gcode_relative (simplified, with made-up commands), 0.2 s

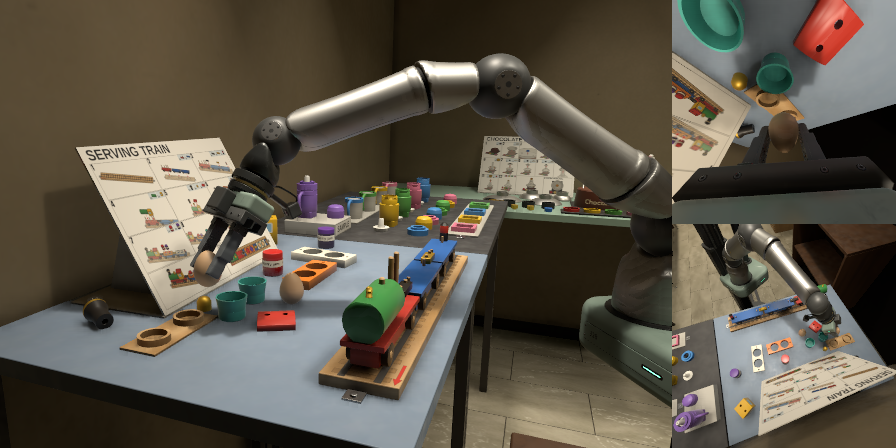R 807 -15 96, 49 30 -82, -53 85 -1, 40. Camera 742 759 318, -16 -97 -20, -99 16 1

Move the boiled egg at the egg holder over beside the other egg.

G91 G1 X-53.9 Y-7.6 Z0.8 A-0.1 B0.0 C11.6 S36.2
